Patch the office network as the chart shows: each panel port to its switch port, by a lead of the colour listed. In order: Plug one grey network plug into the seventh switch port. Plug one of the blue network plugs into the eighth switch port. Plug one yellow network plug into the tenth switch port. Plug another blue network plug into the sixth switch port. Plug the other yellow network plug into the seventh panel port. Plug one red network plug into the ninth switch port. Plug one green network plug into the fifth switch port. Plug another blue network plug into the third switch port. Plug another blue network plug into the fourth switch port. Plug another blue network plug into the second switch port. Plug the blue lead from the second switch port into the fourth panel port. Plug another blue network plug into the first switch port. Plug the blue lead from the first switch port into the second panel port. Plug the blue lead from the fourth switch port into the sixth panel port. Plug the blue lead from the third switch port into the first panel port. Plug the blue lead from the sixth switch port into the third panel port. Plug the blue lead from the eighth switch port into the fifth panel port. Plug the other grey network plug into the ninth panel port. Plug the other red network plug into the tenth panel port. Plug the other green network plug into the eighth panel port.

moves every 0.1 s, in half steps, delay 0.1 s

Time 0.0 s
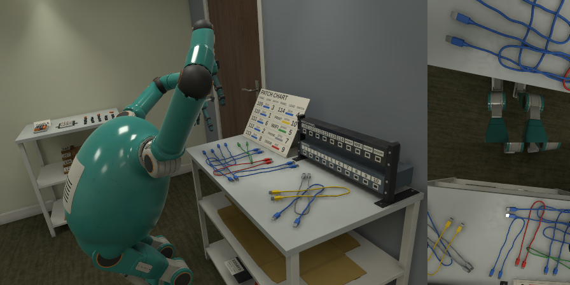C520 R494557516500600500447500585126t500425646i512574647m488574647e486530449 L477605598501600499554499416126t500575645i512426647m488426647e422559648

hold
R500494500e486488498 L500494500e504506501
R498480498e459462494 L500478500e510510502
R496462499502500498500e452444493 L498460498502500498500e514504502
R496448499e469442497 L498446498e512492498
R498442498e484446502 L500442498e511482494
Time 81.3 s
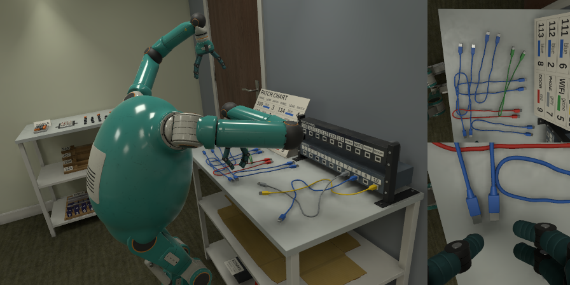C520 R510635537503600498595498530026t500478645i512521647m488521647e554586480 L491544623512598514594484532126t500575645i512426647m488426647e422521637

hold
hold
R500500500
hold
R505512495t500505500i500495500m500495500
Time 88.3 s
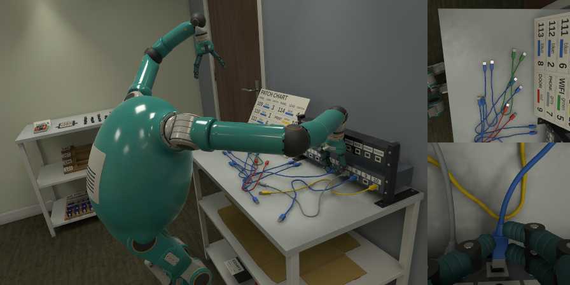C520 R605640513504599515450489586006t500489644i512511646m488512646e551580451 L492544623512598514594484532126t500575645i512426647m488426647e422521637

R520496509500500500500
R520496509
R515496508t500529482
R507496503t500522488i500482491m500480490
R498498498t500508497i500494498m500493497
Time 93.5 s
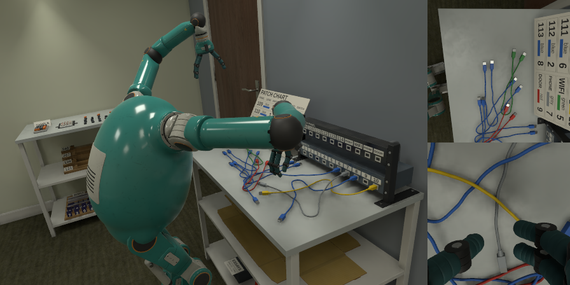C520 R548631503495600499437496422026t500478645i512521647m488521647e540565430 L491544623512598514594484532126t500575645i512426647m488426647e422520637

R424528489502422498500
R431534488502428498500
R457522494502456500500
R486506498
hold
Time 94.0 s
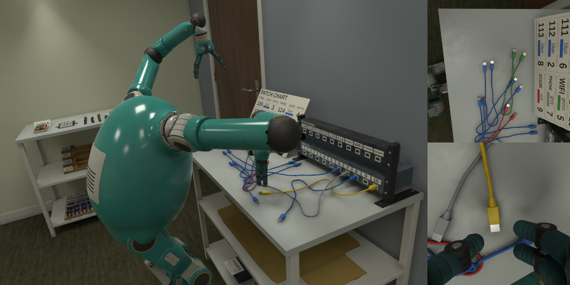C520 R534636501498600499482498402026t500478645i512521647m488521647e539566428 L491544623512598514594484532126t500575645i512426647m488426647e422520637

hold
R500500500500500500500
R502504502
R507524505500496500500
R513544508500494500500
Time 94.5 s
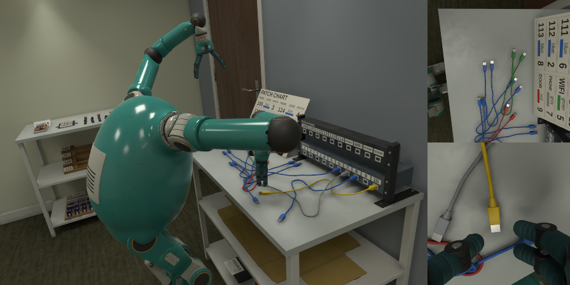C520 R535638502498600499483498401026t500478645i512521647m488521647e540567429 L491544623512598514594484532126t500575645i512426647m488426647e422520637

R513548508500494500500
R509542507500496500500
R505536503
R500530502
R500516500
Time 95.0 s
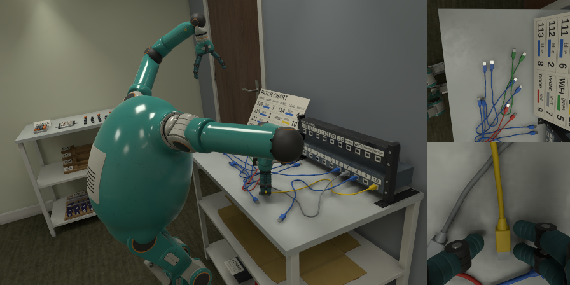C520 R537649503497600498486498401026t500478645i512521647m488521647e541574431 L491544623512598514594484532126t500575645i512426647m488426647e422520637

hold
Rt500504501i500495500m500495500
hold
Ri500495500m500495500
Rt500505500i500495500m500495500
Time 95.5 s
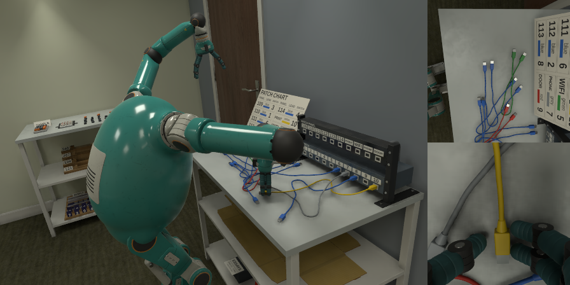C520 R537649504498600499486499401020t500481646i512518647m488517647e541575431 L491544623512598514594484532126t500575645i512426647m488426647e422520637

Rt500506500i500495500m500495500
Ri500495500m500495500
R499508496t500505500i500494500m500495500
Rt500501500i500499500m500499500
Rt500513494i500490496m500491496
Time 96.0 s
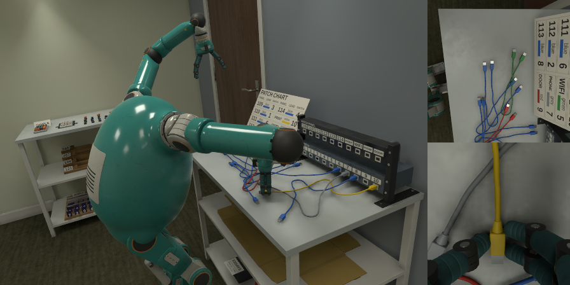C520 R537649504498600499486499401011t500484646i512513647m488512647e541575431 L491544623512598514594484532126t500575645i512426647m488426647e422520637

R499508496498500502500t500526487i500481491m500481491
Rt500533479i500475486m500475486
Rt500531481
Rt500531481i500475487m500475486
Rm500475487
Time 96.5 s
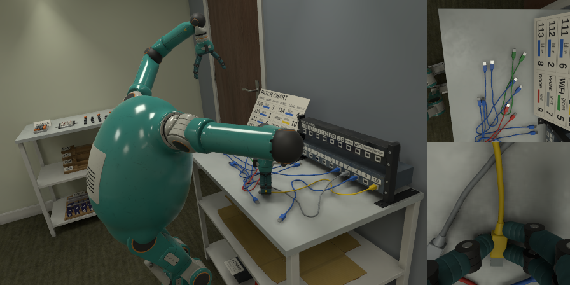C520 R537649503498600499486498401006t500488644i512511646m488511646e541575431 L491544623512598514594484532126t500575645i512426647m488426647e422520637

hold
hold
hold
hold
hold
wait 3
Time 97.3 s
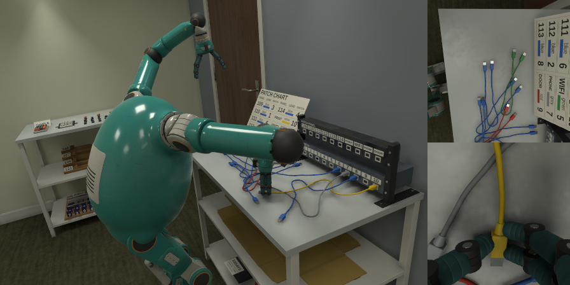C520 R537649503498600499486498401006t500488644i512511646m488511646e541575431 L491544623512598514594484532126t500575645i512426647m488426647e422520637

hold
hold
hold
hold
hold
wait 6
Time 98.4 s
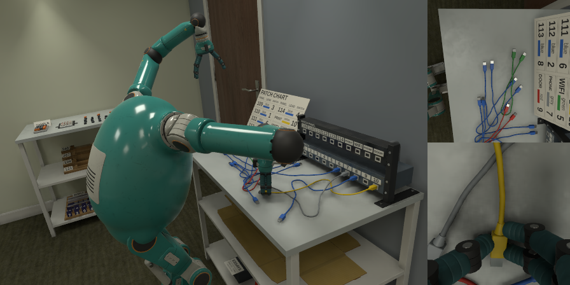C520 R537649503498600499486498401006t500488644i512511646m488511646e541575431 L491544623512598514594484532126t500575645i512426647m488426647e422520637

R506476499500510500500
R516448498498524502500
R532442497498542502500t500528484i500477489m500477488
R542452496498558502500t500523488i500481491m500481491
R548460495498566502500t500522489i500482492m500482492
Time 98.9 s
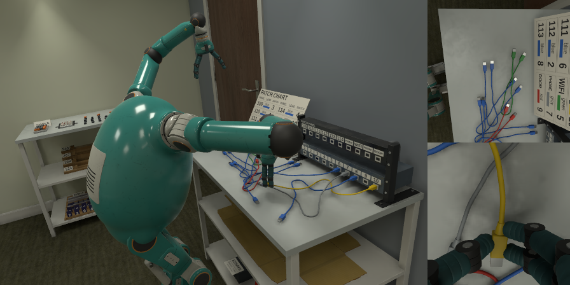C520 R542640503496600499464497407006t500488644i512511646m488511646e541570430 L491544623512598514594484532126t500575645i512426647m488426647e422520637

R552464496500568502500
R554466496500566502500
R552468496500566502500
R554470494500568502500
R556472494500566502500
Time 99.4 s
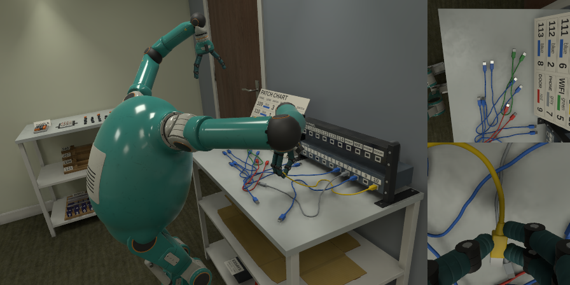C520 R556630501494600502416496446007t500487644i512512646m488511646e539565428 L491544623512598514594484531126t500575645i512426647m488426647e422520637

R556472496500566502500e503490504
R554472496500566502500e505490505
R554472496500566502500e505494503
R554472496502566500500e503496506
R554472496502568500500e503496506
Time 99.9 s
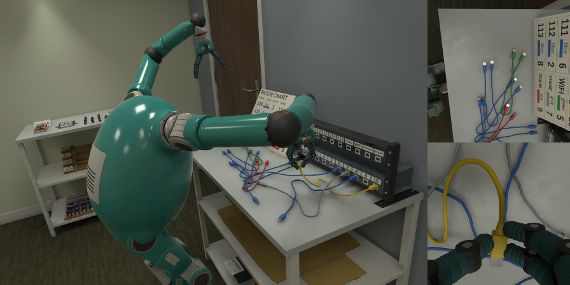C520 R571622500495600507400494506007t500488644i512512646m488511646e539562429 L491544623512598514594484532126t500575645i512426647m488426647e422520637

R554470494502568500500
R554470496502566500500
R556472496502566500500
R560472497502568500500
R565476500502564500500
